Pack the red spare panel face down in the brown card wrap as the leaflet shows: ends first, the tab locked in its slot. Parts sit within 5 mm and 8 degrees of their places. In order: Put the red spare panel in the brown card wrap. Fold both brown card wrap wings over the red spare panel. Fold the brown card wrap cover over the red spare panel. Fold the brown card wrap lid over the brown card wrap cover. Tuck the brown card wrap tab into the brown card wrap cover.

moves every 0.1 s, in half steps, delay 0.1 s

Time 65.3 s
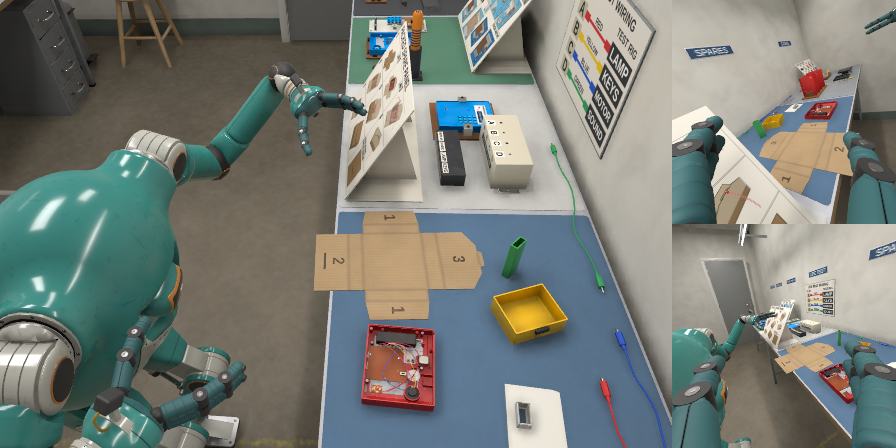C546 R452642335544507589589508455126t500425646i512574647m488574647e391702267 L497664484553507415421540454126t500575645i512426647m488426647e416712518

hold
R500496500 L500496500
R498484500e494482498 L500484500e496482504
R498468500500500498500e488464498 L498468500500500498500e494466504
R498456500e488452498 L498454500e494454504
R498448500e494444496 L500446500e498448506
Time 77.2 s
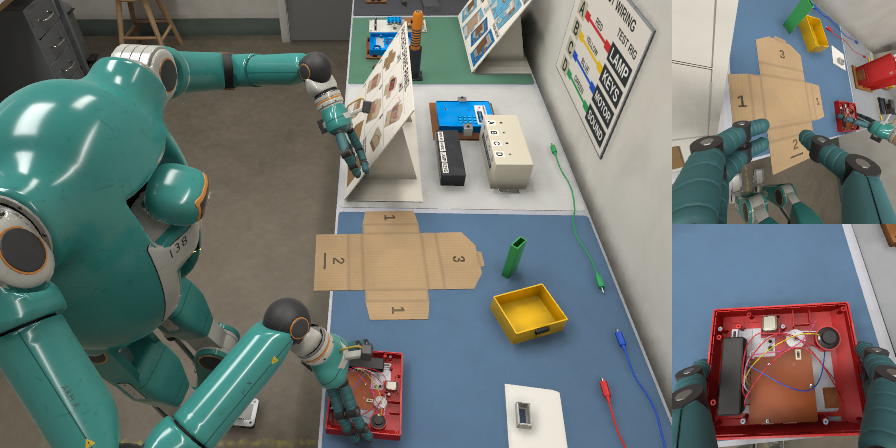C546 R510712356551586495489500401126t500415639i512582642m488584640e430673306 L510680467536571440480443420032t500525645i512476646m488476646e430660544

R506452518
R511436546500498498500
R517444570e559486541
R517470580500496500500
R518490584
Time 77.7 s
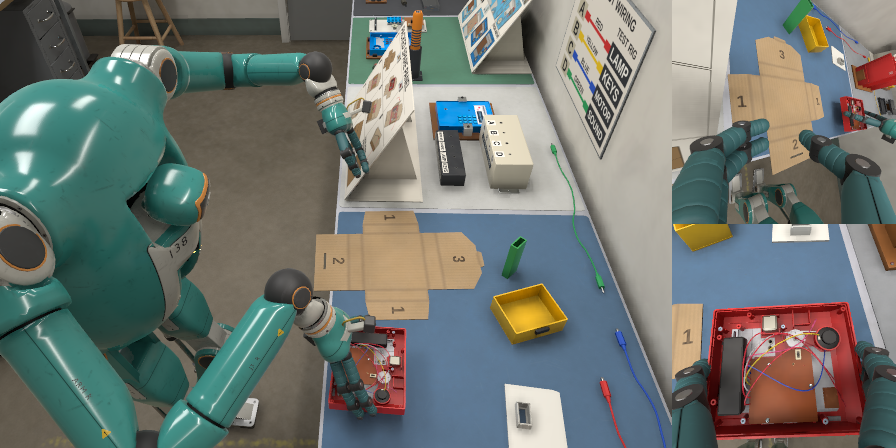C546 R512701364551586495490500400126t500415639i512582642m488584640e438671311 L510680467536571440480443420032t500525645i512476646m488476646e430660544

R518498588500496500500
R520500594e547500575
R520500600500498500500e547494579
R520500600500496500500e543492583
R520498600e534490585
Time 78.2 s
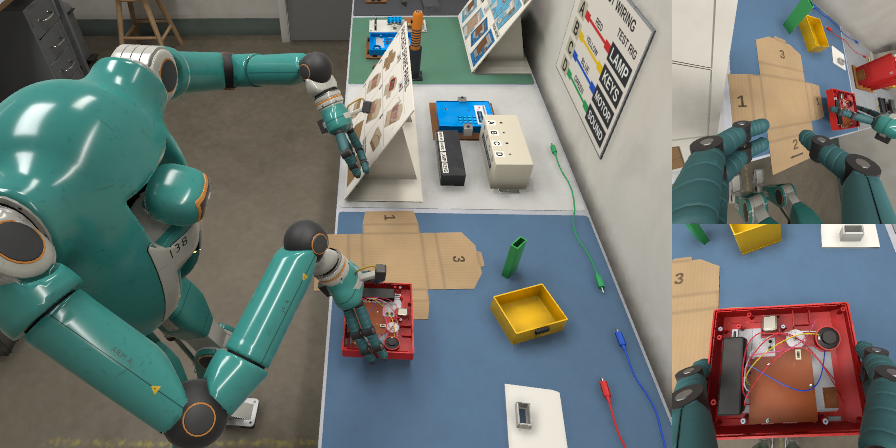C546 R518700389551586496493500400126t500415639i512582642m488584640e451671330 L510680467536571440480443420032t500525645i512476646m488476646e430660544

R520498598500496500500e531488583
R520498594e527484580
R518502586502496500500e521484574
R517498580e515480568
R513504572500496500500
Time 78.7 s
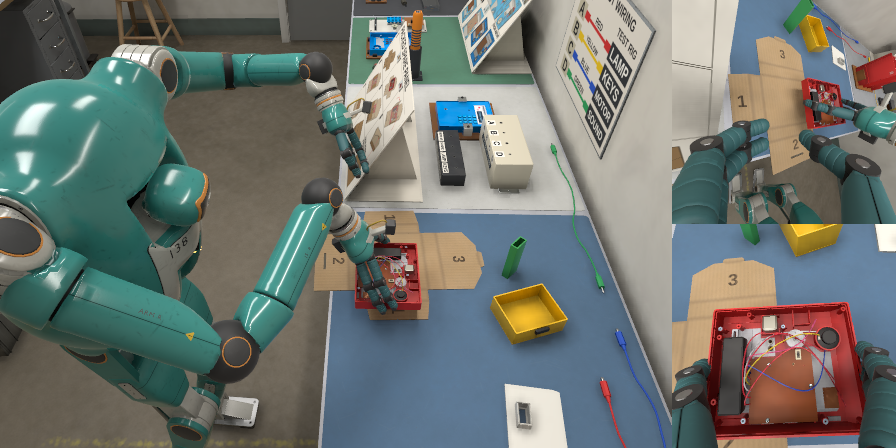C546 R524700414551586498496500400126t500415639i512582642m488584640e459667352 L510680468536571440480443420032t500525645i512476646m488476646e430660544

R511516562
R511532554
R511546548502498498500
R507540534
R502522514
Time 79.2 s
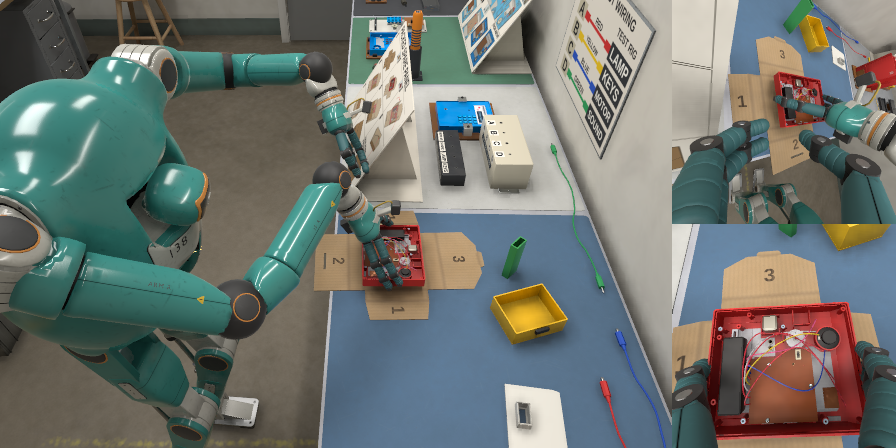C546 R528706431551586499498500400126t500415639i512582642m488584640e460665368 L510680468536571440480443420032t500525645i512476646m488476646e430660544

hold
hold
hold
hold
R504502502502498504500
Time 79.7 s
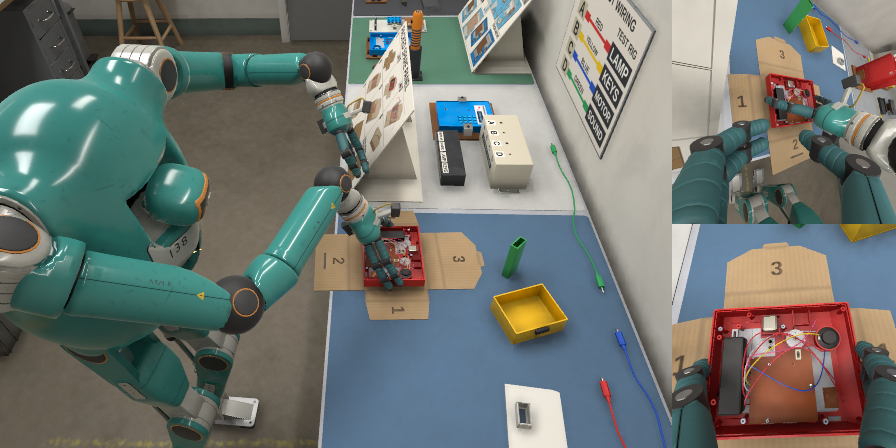C546 R528709433551586500498500400126t500415639i512582642m488584640e459665369 L510680467536571440480443420032t500525645i512476646m488476646e430660544

R508506502504496506500
R506510502
R502510502
hold
hold
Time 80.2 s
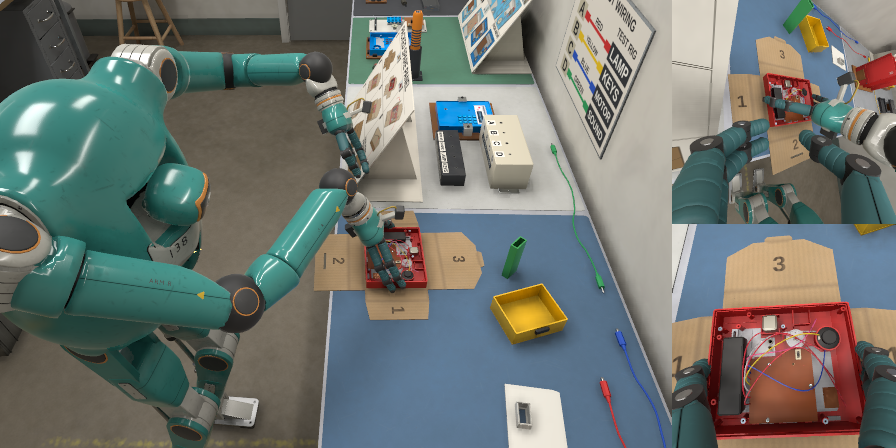C546 R529711433549587502500502400126t500415639i512582642m488584640e459665370 L510680467536571440480443420032t500525645i512476646m488476646e430660544

R500500500
hold
Rt500518508i500488505m500486506
R500500500t500506503i500496502m500495502
Rt500499500i500501500m500501500
Rt500498499i500502499m500502499
Rt500497498i500503498m500503498
Rt500496497i500504497m500503497
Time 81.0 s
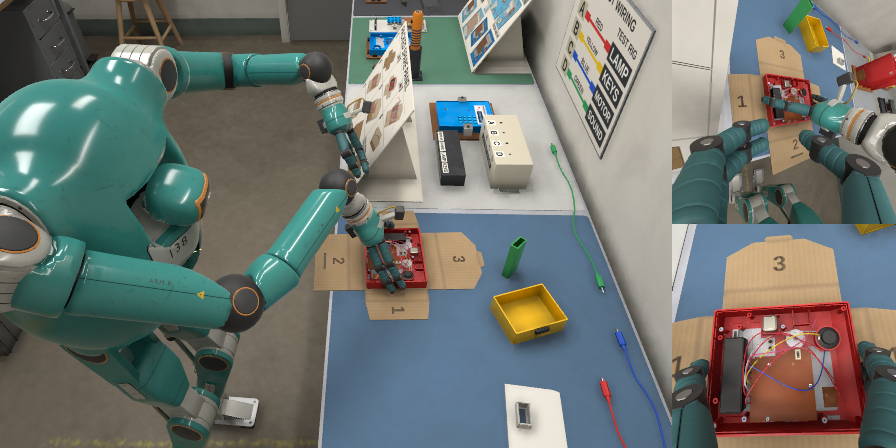C546 R529711433549587502500502400126t500412638i512584641m488587639e459665370 L510680467536571440480443420032t500525645i512476646m488476646e430660544

Rt500489490i500514491m500512492
Rt500490491i500514491
Ri500510493
hold
hold
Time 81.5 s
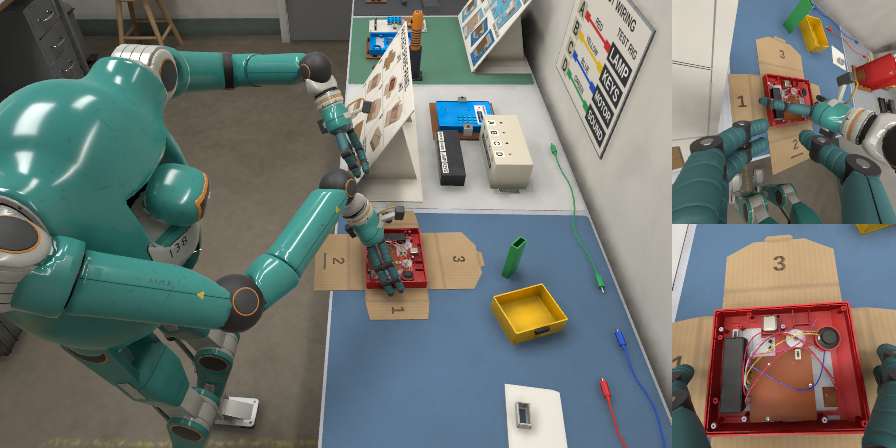C546 R529711433549587502500502400126t500401629i512598632m488599631e459665370 L510680467536571440480443420032t500525645i512476646m488476646e430660544

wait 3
R500502500
R498506502496502500500
R496510502492504498500
R498512504490504496500
R498514502490504496500
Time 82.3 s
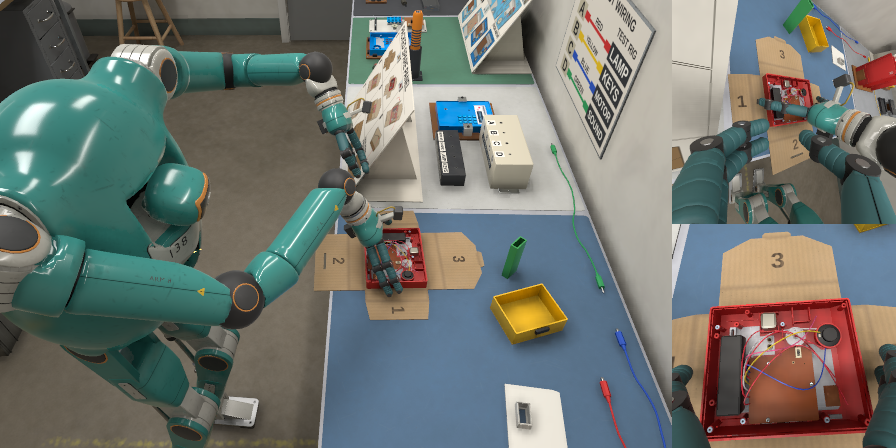C546 R529713433550587498498499400126t500401628i512599631m488599631e459665372 L510680467536571440480443420032t500525645i512476646m488476646e430660544

R500512502
R500512500
R500514500
R498514500
R498512500
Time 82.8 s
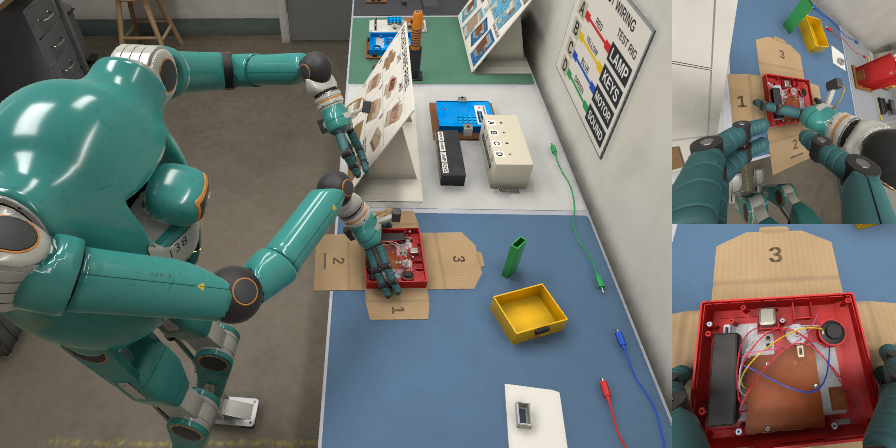C546 R529716433551586495497496400126t500400628i512599631m488599631e458665374 L510680467536571440480443420032t500525645i512476646m488476646e430660544

hold
Rt500501501
hold
Rm500498501
R496510494e504498496
R494510490t500502502e504502488
R492510484
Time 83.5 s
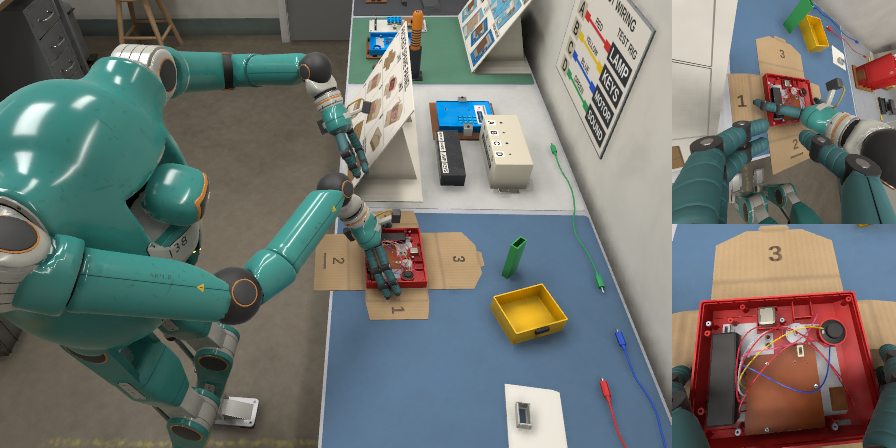C546 R529716433551586495497496400126t500400627i512599631m488599630e458665374 L510680467536571440480443420032t500525645i512476646m488476646e430660544

R492510480
R490510476t500504503
R491510472
R491510472m500501499
R493510470t500505504m500502499
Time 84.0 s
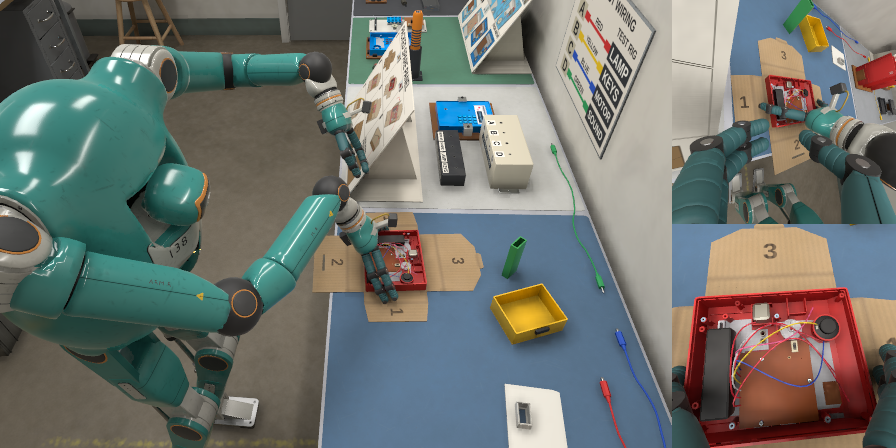C546 R527716430551586495497496400126t500399627i512599631m488597632e458667369 L510680468536571440480443420032t500525645i512476646m488476646e430660544

R491510470
R489510466m500502499
R489510466
R489510464t500505504
R489510464t500506504
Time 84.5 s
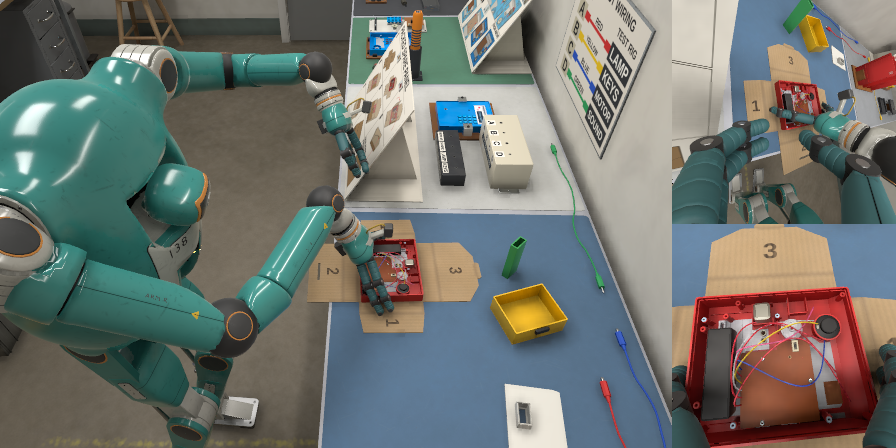C546 R524716423551586495497496400126t500400627i512599631m488600630e456671361 L510680467536571440480443420032t500525645i512476646m488476646e430660544

R489510464e497506468
R490510474m500499501
Rm500498501
Rt500505504
hold
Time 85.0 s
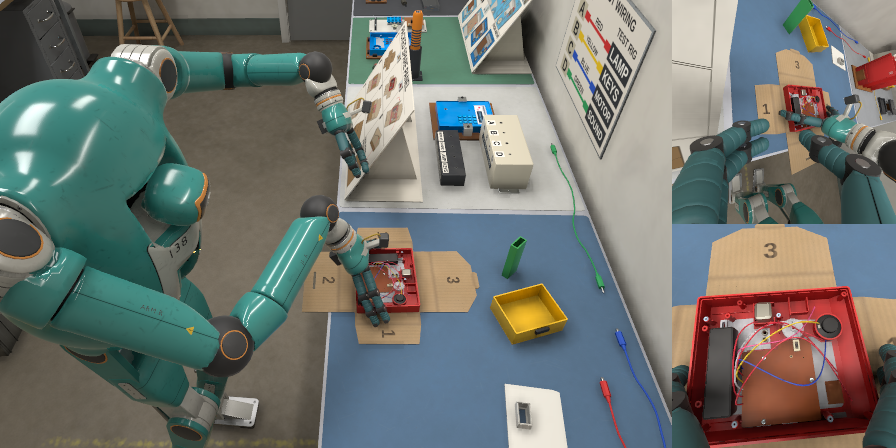C546 R522716417551586496497497400126t500401628i512599631m488600630e455672355 L510680468536571440480443420032t500525645i512476646m488476646e430660544

R498510492 L502500498
R496510480t500506505 L504504484500500506500
R497510466 L507510470500500510500
R497510458 L509512464502500512500
R497510454 L509512464502498512500
R495510456 L507512464502498512500
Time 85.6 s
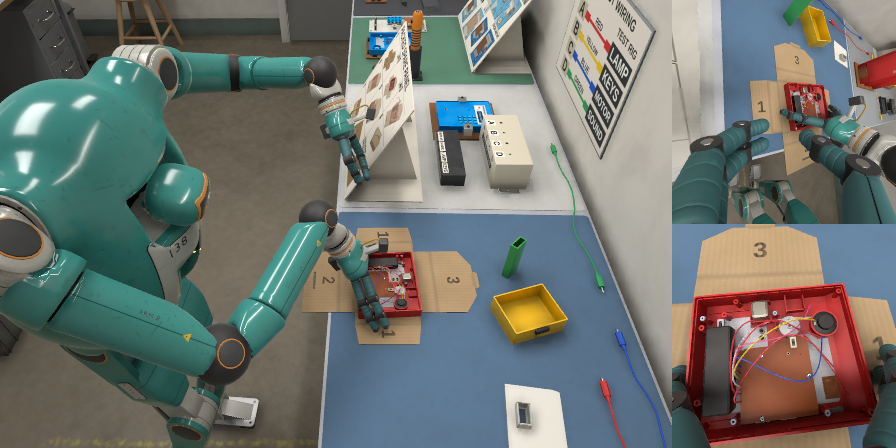C546 R521716413551586495497496400126t500401628i512599631m488598632e454673351 L511682463532573440483442420032t500525645i512476646m488476646e435661541

R495510458 L507512464502500512500
R495510458m500501499e493502464 L509512462502500512500
R495510456 L509512462502500512500
R495510456m500502499 L507512464502500512500
R495510458 L507512464502500512500
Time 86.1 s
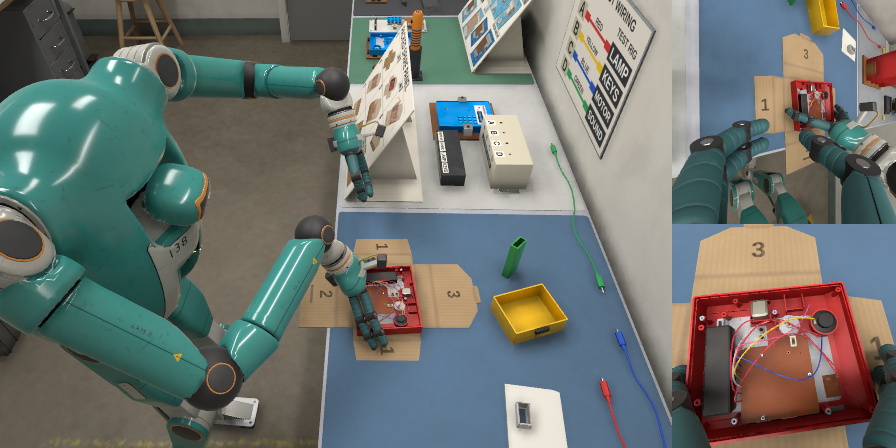C546 R520716403551586495497496400126t500401628i512599631m488598632e452674342 L512685453524578442490442419032t500525645i512476646m488476646e446662535

R495510458 L507512464502500512500
R495510456 L509512464502500514500
R495510456 L509512462502500514500
R495510458e491496468 L509512462502500512500
R495510458m500499501 L507514464502500512500
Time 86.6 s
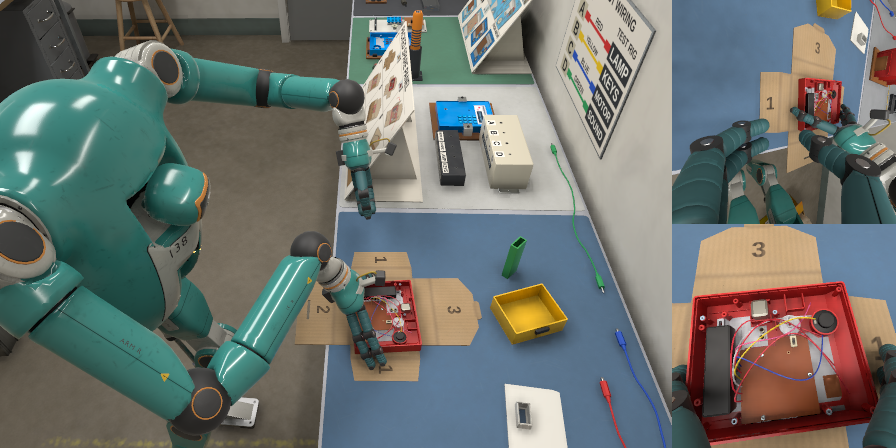C546 R518716393551586496497497400126t500401629i512599631m488600630e449675333 L514688443514581443497443418032t500525645i512476646m488476646e455664527

R495510460 L507514464502498512500
R497510472m500498501 L509512464502498512500
R498510484t500505503 L509510466502500510500
Rm500498501 L504508478502500506500
hold
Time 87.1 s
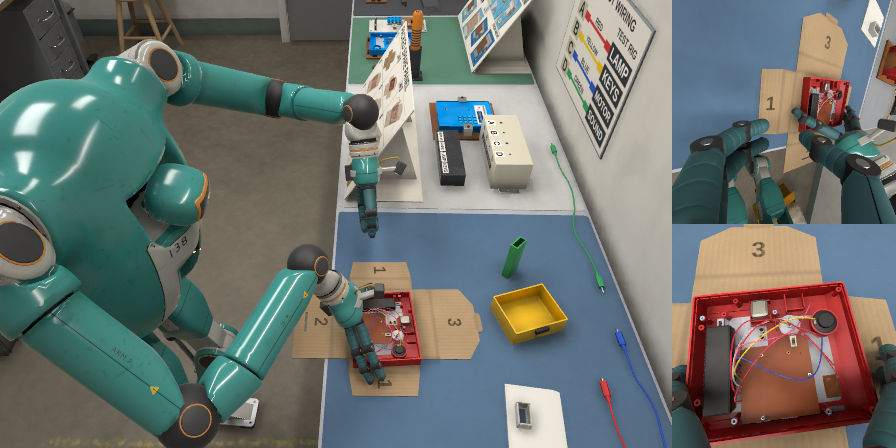C546 R517716387551586496497496400126t500401628i512599631m488599630e447674328 L515691434505583444503444417032t500525645i512476646m488476646e463665518

hold
hold
R500502500t500506505m500499501
R502496504
R504490506500496500500t500506505
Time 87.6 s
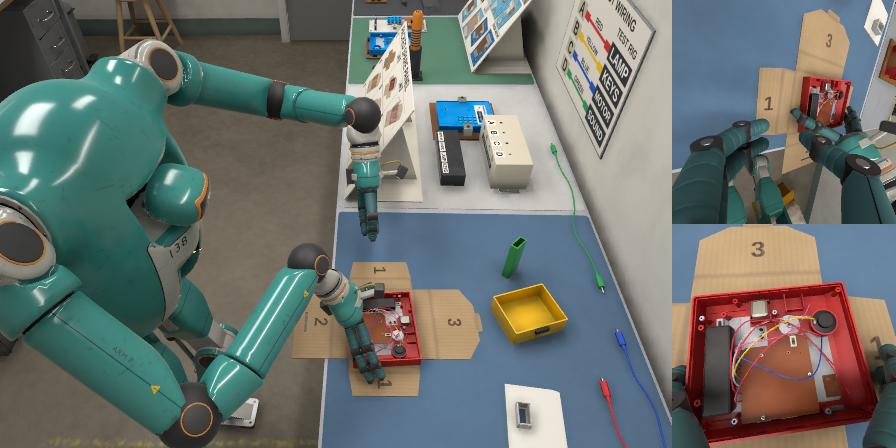C546 R517715387551586495497496400126t500401628i512599631m488599631e447674328 L515692433505583445504445417032t500525645i512476646m488476646e464665517

R508486504504492500500
R512486504506490500500t500501501m500500499
R514486504506490500500t500496497m500501499
R508492502504492500500t500495496
hold
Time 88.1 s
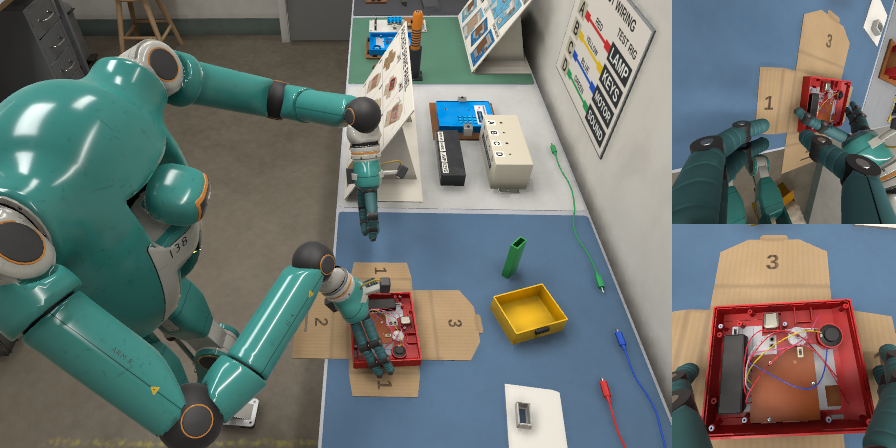C546 R520712388551586502504500400126t500404631i512599631m488598632e448673327 L515692433505583445504445417032t500525645i512476646m488476646e464665517

R500502500
hold
Rt500504504i500496502m500495503
Rt500512509i500488507m500487508
Rt500512510i500488508m500487509
Rt500512509i500489507m500489507
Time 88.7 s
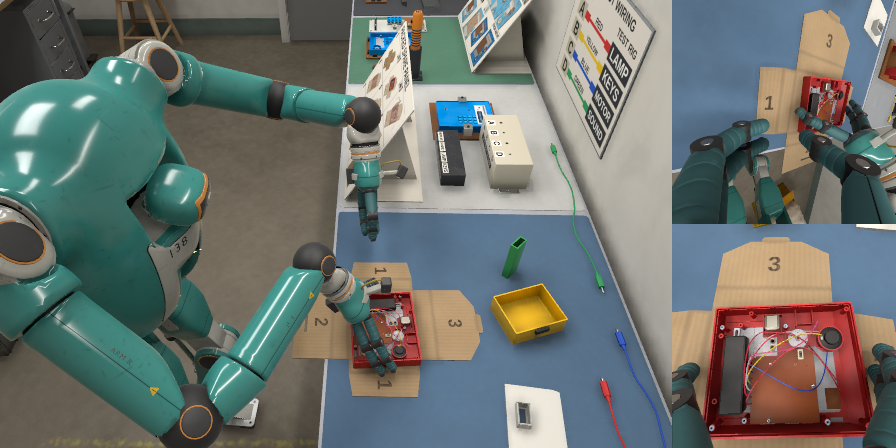C546 R520712388551586503505500400126t500405632i512594634m488594634e448672326 L515692433505583445504445417032t500525645i512476646m488476646e464665517

Rt500511507i500487508m500491506
Rt500503501i500497501m500496502
Rt500509504i500494503m500490505
Rt500517507i500488505m500483507
Rt500521508i500485505m500482507
Rt500521509i500485506m500481508
Rt500521508
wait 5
R500502500
R500494500
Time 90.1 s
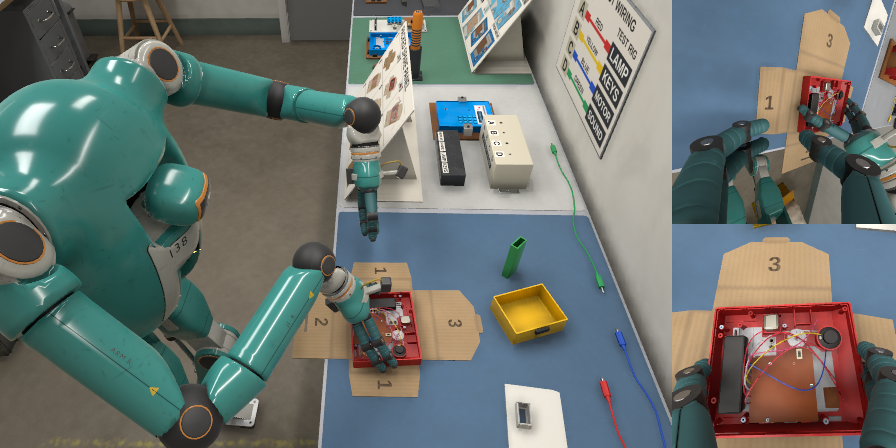C546 R520712388551586503505500400126t500416640i512583641m488585640e448672326 L515692433505583445504445417032t500525645i512476646m488476646e464665517

R500488502
R500488510500504500500
R500494518500508500500
R500498524500510500500e512500522 L500500500
R500498524500508498500
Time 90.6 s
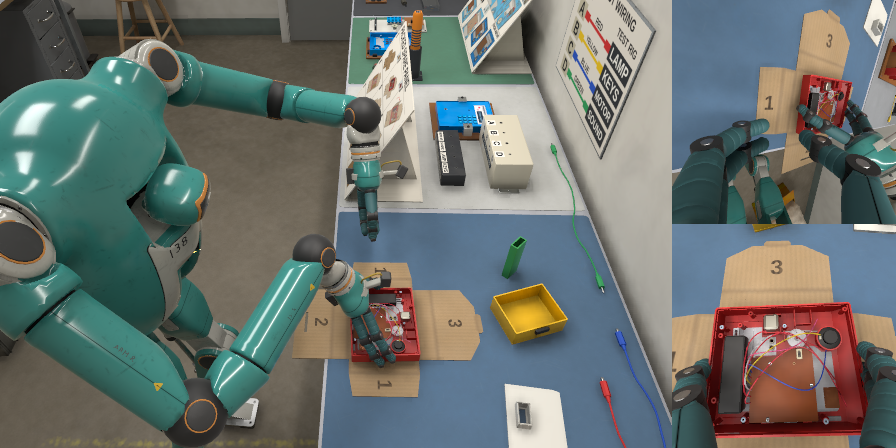C546 R520710391551586501501500400126t500416640i512583641m488585640e449672329 L515692433505583445504445417032t500525645i512476646m488476646e464665517

R500502514
R498506504
R498510500
R500510500
R500508500
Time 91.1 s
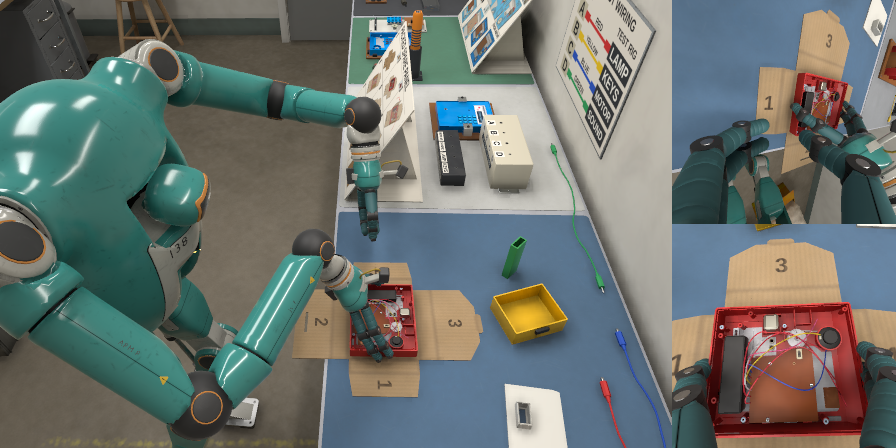C546 R520711393552586499499500400126t500416640i512583641m488585640e450673332 L515692433505583445504445417032t500525645i512476646m488476646e464665517

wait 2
Rt500510504i500492503m500491504
Rt500501500i500500501m500500501
Rt500499499i500502499m500502499
Rt500498499i500503498m500502498
Rt500497498i500503497m500502498
Rt500492494i500509494m500508495
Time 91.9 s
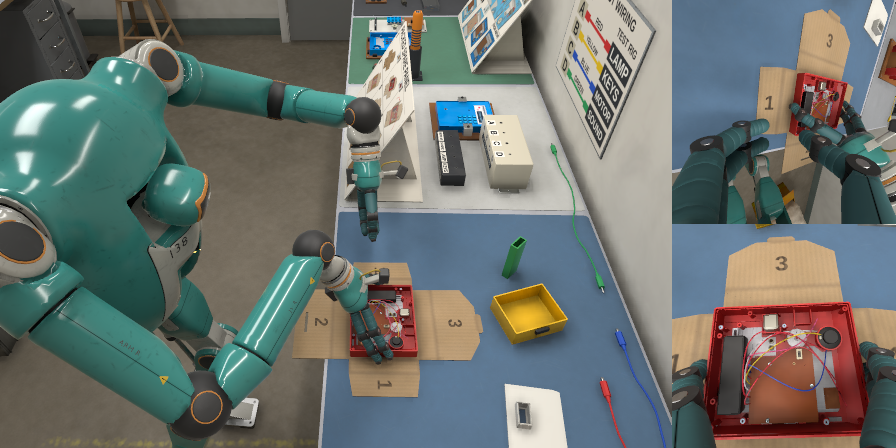C546 R520712393552586499499500400126t500414638i512585640m488588638e450673332 L515692433505583445504445417032t500525645i512476646m488476646e464665517

Rt500490492i500510494m500510494
Rt500492494i500508495m500507496
Rm500502498
hold
Ri500501499
